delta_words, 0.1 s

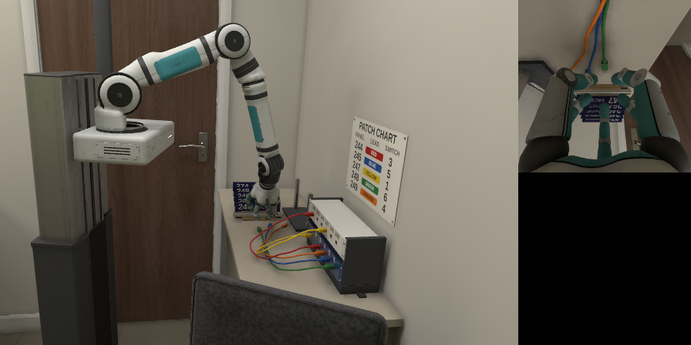R 40 552 1430, -7 87 49, -68 -40 61, 46, tips 0 -31 147, 29 -10 147, 17 25 147, -19 26 147, -29 -9 147. Base. Camera 651, 1 27 96, 100 -5 0

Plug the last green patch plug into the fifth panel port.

R left 1 down 12 away 4 tipaway 0 open 1t500499499i500500500m500500500r500500500l500500500 B500500500
